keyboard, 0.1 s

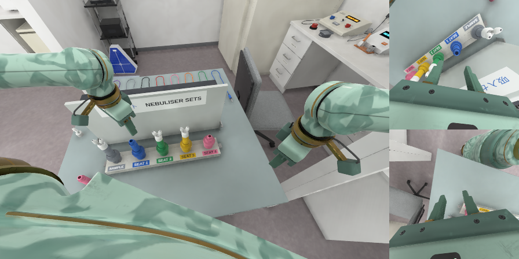R 240 386 171, 0 100 1, -77 0 -64, 40. L -220 387 281, 1 100 1, -80 0 61, 51. Base. Head 20 55. Camera 616, 0 82 57, 100 0 0

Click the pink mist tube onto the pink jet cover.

L> a22 f3 s7 e1 x3
